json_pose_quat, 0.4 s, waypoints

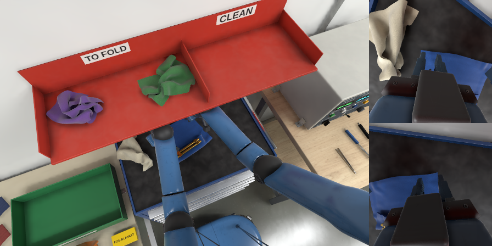R 714 -31 51, 42 15 -89, 33 -95 0, 38. L 660 155 51, 38 13 -91, 32 -95 0, 26. Base. Camera 238 157 991, 42 -14 -90, -37 -93 -2
{"right": {"position": [0.714, -0.031, 0.051], "rotation": [0.038, -0.960, -0.161, -0.228], "gripper": 0.038}, "left": {"position": [0.660, 0.155, 0.051], "rotation": [0.034, -0.965, -0.161, -0.204], "gripper": 0.026}, "base": [0.000, 0.000, 0.000]}

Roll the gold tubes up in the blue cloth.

{"right": {"position": [0.734, -0.020, 0.023], "rotation": [0.038, -0.959, -0.157, -0.233], "gripper": 0.026}, "left": {"position": [0.675, 0.158, 0.023], "rotation": [0.032, -0.964, -0.161, -0.207]}}
